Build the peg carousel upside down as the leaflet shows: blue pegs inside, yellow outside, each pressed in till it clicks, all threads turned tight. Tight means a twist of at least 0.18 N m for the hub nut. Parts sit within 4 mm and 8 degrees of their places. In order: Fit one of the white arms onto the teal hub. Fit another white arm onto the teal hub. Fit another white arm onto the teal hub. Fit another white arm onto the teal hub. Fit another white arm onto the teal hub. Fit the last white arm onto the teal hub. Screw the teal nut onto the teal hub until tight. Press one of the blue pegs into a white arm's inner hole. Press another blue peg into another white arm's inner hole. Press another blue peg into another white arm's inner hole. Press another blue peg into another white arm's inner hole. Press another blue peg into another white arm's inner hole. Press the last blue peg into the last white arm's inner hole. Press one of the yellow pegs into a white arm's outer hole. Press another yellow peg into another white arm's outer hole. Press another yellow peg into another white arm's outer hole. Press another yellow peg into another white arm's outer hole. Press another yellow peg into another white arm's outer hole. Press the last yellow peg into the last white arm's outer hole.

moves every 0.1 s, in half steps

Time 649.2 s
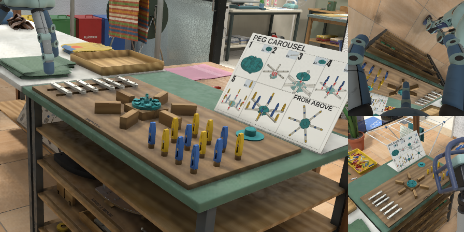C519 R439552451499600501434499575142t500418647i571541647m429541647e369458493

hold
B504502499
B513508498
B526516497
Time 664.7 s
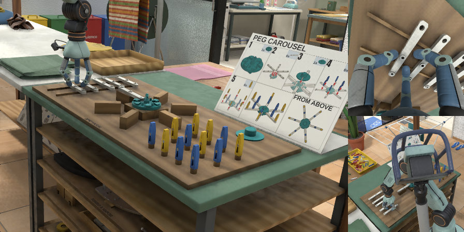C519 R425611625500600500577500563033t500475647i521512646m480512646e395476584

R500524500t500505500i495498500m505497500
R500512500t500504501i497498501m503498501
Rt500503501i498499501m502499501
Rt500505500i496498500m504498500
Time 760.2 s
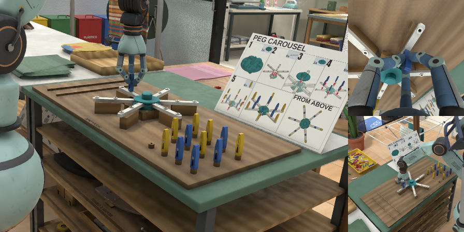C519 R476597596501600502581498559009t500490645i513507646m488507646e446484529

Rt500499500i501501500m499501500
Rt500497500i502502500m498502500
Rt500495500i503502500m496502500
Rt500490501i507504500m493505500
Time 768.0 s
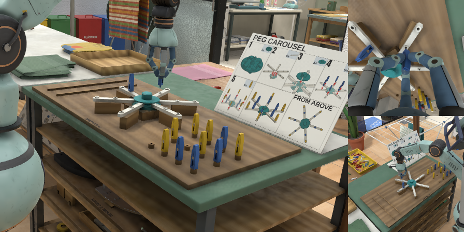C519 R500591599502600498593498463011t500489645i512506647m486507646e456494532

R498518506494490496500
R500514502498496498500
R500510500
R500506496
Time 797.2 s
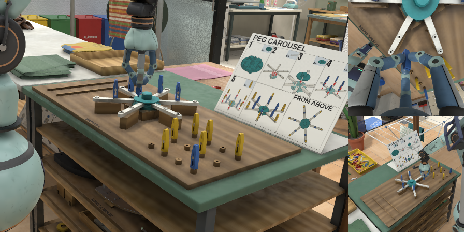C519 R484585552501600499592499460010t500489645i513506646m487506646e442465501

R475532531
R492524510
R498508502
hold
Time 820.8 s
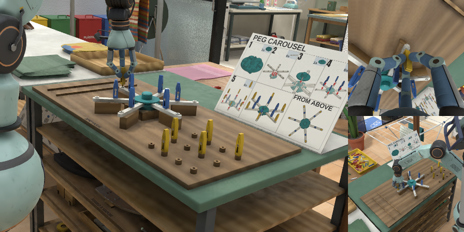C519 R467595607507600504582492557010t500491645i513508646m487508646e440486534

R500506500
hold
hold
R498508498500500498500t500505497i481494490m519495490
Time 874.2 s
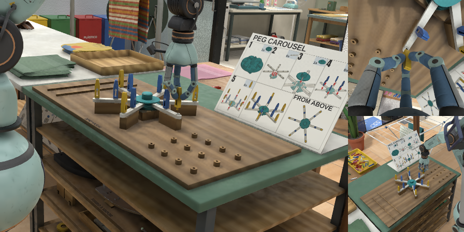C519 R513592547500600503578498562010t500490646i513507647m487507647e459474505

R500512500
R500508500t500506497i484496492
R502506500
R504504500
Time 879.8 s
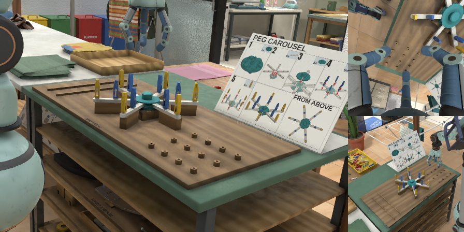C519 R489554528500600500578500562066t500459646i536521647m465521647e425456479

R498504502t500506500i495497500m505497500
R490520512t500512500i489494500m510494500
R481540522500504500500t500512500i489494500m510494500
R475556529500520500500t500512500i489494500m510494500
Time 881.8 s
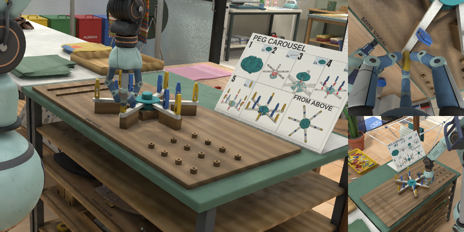C519 R476597542500600500592500462018t500483646i514508647m485508647e442465501

Rt500504500i496497500m500501500
Rt500504500i500499500
Rt500504500i500500499m500501499
hold
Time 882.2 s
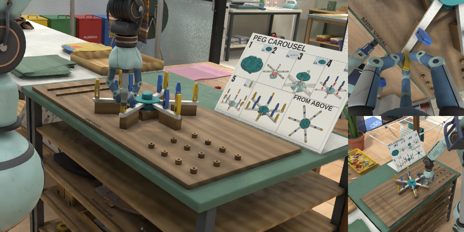C519 R476597542500600500592500462015t500487647i514507647m484509647e442465501

Rt500502499i494497498m506497498
Rt500504497i489494495m510494495
Rt500505497i488494495m511494495
hold
hold
Rt500506497
Rm511495495
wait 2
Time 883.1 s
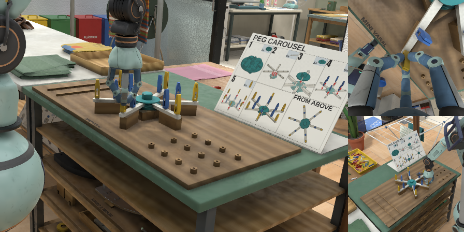C519 R476597542500600500592500462011t500488646i512506646m486508646e442465501

R502500498500498500500i488496494
R504500498t500507497m512495494
R504500498500498500500
R504500498500498500500i488495494
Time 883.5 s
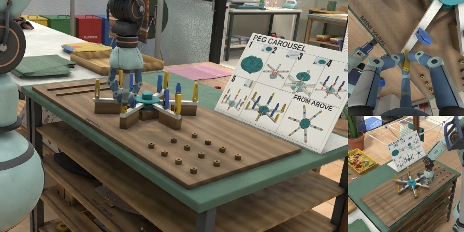C519 R476597542500600500593500463011t500488646i512506646m486508646e442465501

R504500498500498500500m513494494
R504500500500496500500
R502500500t500507496i487495493m513494493
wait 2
Rt500504498i493498497m507497497
Rt500500501i500500501m500500501
Rt500498500i502501500m498501500
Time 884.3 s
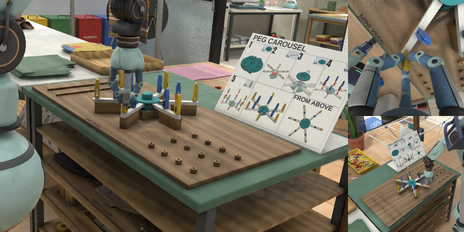C519 R477597541500600500594500465012t500488646i512506647m485508647e442465501

Rt500496500i503502500m497502500
Rt500490499i508505499m493504499
R500500500t500491501i508505500m493504500
Ri505504500m497502500
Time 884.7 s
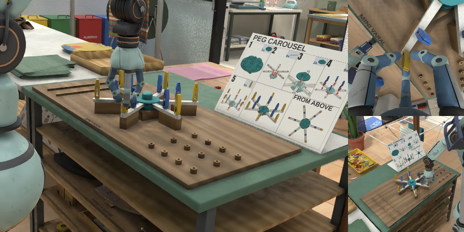C519 R477597541500600500594500465028t500479646i519510646m480511646e442465501

hold
Rt500499500
hold
R500488500
R500468500
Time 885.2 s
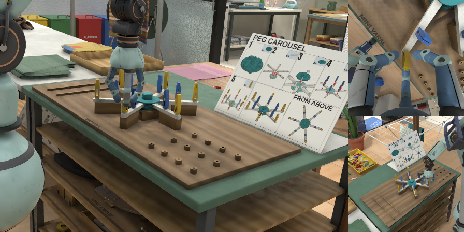C519 R477596542500600500594500465031t500477647i521512647m479512647e442464500

R502446500500496500500
R508432500500486500500
R530440503500472500500
R558466508500454500500
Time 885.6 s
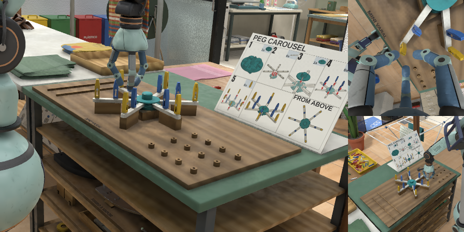C519 R480583542500600500597500476031t500477647i521512647m479512647e437461494

R574490512498444500500
R578498512498438500500
R576500512500436500500
R574500510500438498500
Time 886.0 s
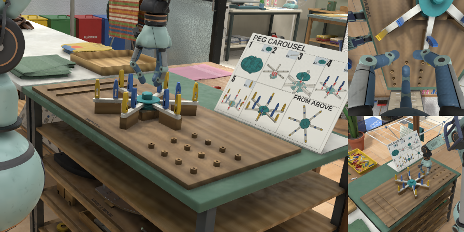C519 R496582544499600500598501520031t500477647i521512647m479512647e445465498

R576502512500440498500
R578506512500442498500
R564526510500454498500
R536554505500476498500
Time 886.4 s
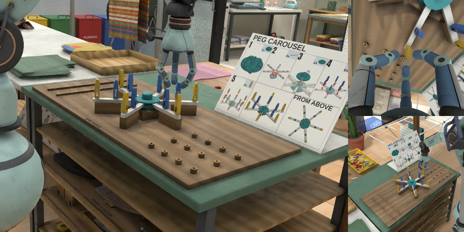C519 R512584546499600500581501558031t500477647i521512647m479512647e455471503

R514566502500492498500
R502560500
R498540500t500505500i496498500m504498500
R498518500
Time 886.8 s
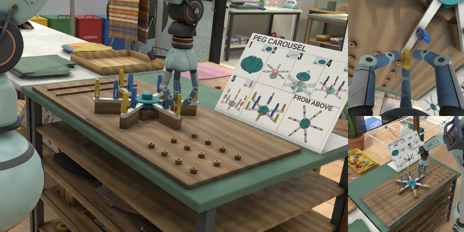C519 R513596547500600500579500561030t500478647i520511647m480511647e460476506

Rt500505500i496498500m504498500
Rt500505500i496498500m504498500
Rt500505500i496498500m504498500
Rt500505500i496497500m504497500
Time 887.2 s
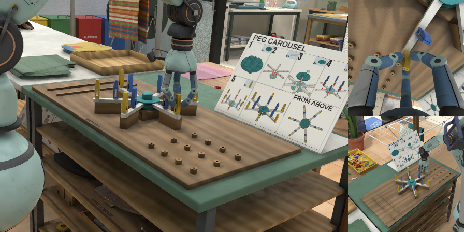C519 R513597547500600500579500561018t500485647i515509647m485509647e460476507

Rt500505500i496497500m505497500
Rt500505500i495497500m501500500
Rt500503499i496498498m505498498
Rt500506496i491496494m510495494
Ri491495494m511494494
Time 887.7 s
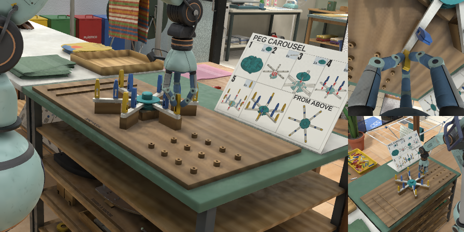C519 R513597547500600500579500561012t500488646i513507646m487508647e460476507

hold
Rm509495495
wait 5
R502500500500498500500
R502500502
R502500502500498500500
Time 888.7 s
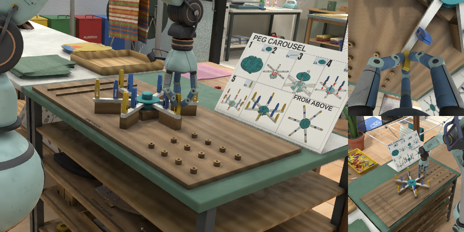C519 R514597547500600500579500562012t500488646i513507646m487507646e461477507

R502500502500498500500i491497496
R504500502500496500500
R504500502
R502500502
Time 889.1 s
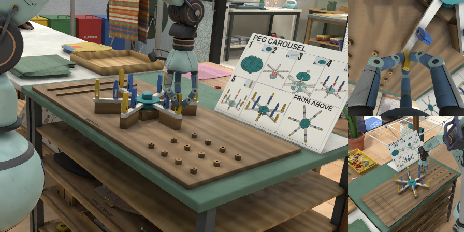C519 R514597547500600500577500563012t500488646i513507646m487507646e461477507

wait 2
Rt500504498i493498497m507497497
Rt500501499i498499499m502499499
Rt500499500i501500500m499500500
Rt500497500i503502500m497501500
Rt500495500i504503500m496502500
Rt500490500i507505500m493505500
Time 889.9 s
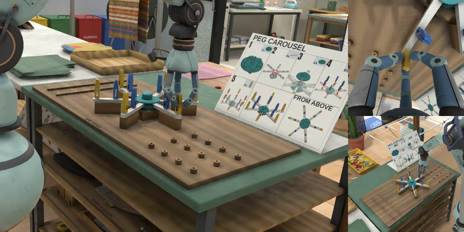C519 R514597547500600500577500563020t500483646i516509646m483509647e461477507

Ri505503500m496503500
hold
hold
hold
R500496500
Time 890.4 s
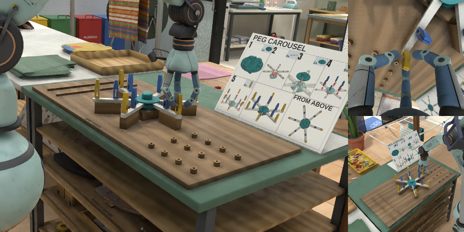C519 R514597547500600500577500563031t500476646i520511646m480511647e461477507

R500478500
R500458500
R498432498
R492412494t500494500i506503500m495503500
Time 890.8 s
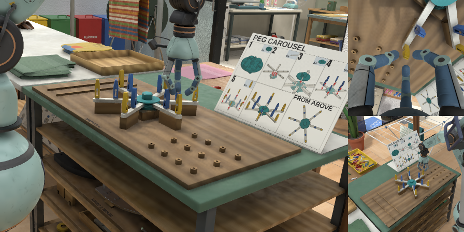C519 R514586547500600500577500563031t500476646i520512646m479511647e458474504

R476400481t500482500i516509500m485509500
R459402469
R443416454i510506500
R431430446t500497500
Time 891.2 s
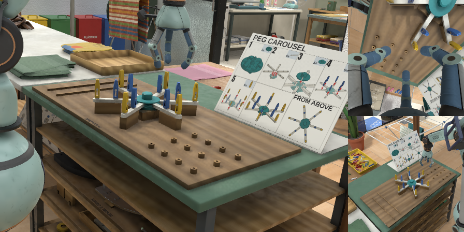C519 R504566540501600501577499563065t500459646i535520647m466520647e444463494

R429440446m498501500
R435448450
R451460463
R467474473
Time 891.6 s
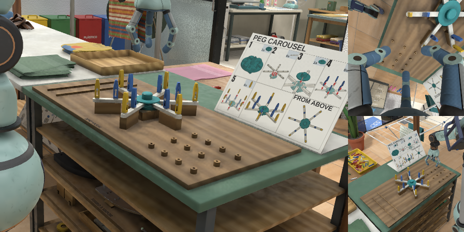C519 R492555530501600501577499563066t500459647i536520647m464520647e429456482

R484488488
R494496496
hold
hold
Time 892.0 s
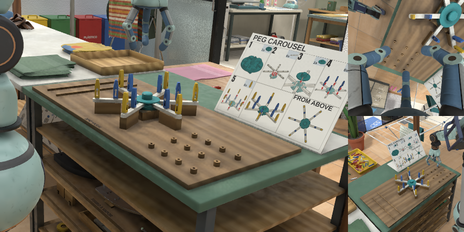C519 R490554529500600500577500563066t500459647i536520647m464520647e426456480

R512508518t500512500i490494500m511494500
R525518537500498500500
R537528551500492500500t500512500i489494500m511494500
R542530559500486500500t500502499i498499499m502499499
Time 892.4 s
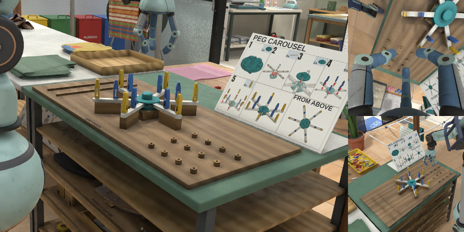C519 R496559537500600500575500566042t500472647i525514647m475514647e433458486

R544532563500478500500t500505499i494497498m506496498
R544534563500468500500t500504500i496498500m504497500
R544534563500460498500t500503501i497499501m503498501
R544532565502456498500t500502501i498499501m502499501
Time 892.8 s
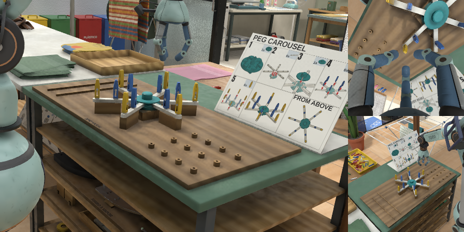C519 R506566551500600499556501583034t500475647i522513647m479512647e445465498

R544532563502454498500t500503499i496498498m505498498
R544532563500454498500t500501500i499500500m501500500
R544532565500452500500i500500501
R544532565502452500500i501500501
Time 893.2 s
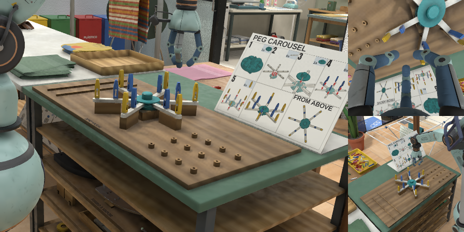C519 R516573565499600499523501597031t500476647i521512647m480512647e456475509

R544534563502456498500
R544534561502458498500
R542536561500462498500
R538542557500468498500
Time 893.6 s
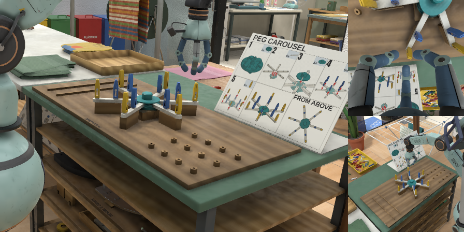C519 R525581579500600499493501600031t500476647i521512647m480512647e465489520

R527558537502478498500
R514570516502490498500
R504566504
R500552500t500505500i496498500m505497500
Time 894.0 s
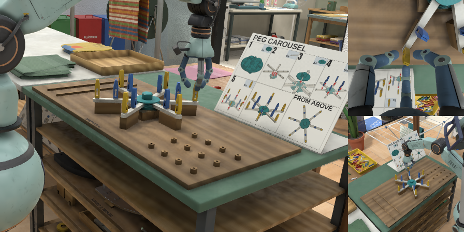C519 R528595582500600500486500599031t500476647i521512647m480512647e470499525

R500526500
Rt500505500i496498500m505497500
Rt500505500i495497500m505497500
Rt500505500m505497500
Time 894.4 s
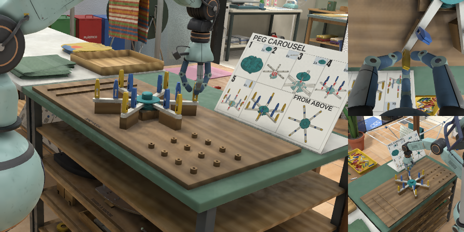C519 R528597582500600500486500599018t500483647i515509647m486508647e470500526

Rt500505500i495497500m501499500
Rt500505500i495497500m500500499
Rt500505500i499500500
R500502500t500503498i495498497m507496497
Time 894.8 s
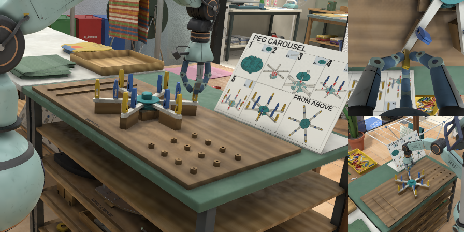C519 R528597582500600500486500599014t500488647i514508648m485508647e470500526

Rt500505496i491495494m512493494
Rt500505496i490494494m512493494
Rm511495495
Rt500506497
hold
Ri490495495m511496495
Rt500507497
Ri489495495m512496495
R500500502500498500500
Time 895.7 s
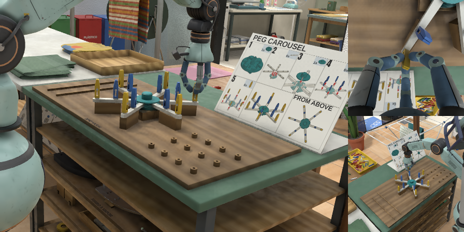C519 R528597582500600500486500599012t500488646i513507647m487506647e470500526

Ri489494494
R498500502500498500500i488494494m512495494
R498500504500496500500m513495494
hold
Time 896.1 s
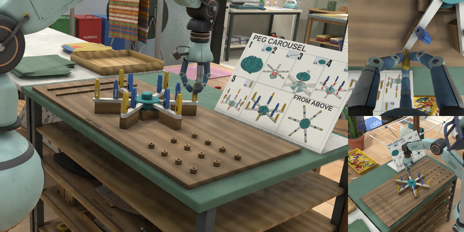C519 R528597583500600500483500599011t500488646i513507647m488506647e470500526

R500500502t500508496i487494493
R500500502
Rm514495493
hold
Ri486493493
Rt500506497i489495495m511496495
Rt500502499i496498498m504499498
Rt500499500i501501500m499501500
Rt500497500i503502500m497502500
Rt500495500i504502500m496502500
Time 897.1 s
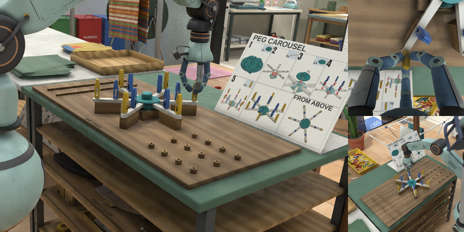C519 R528597583500600500483500599015t500486646i515508647m486507647e470500526

Rt500490500i508505500m492505500
Rt500492500i505503500m494504500
Rm497503500
hold
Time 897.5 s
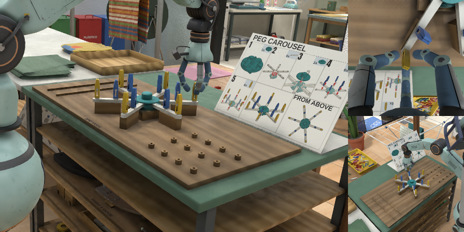C519 R528597583500600500483500599031t500477646i521512647m480512647e470500526

hold
R500496500
R500480500
R500458500
R498432498
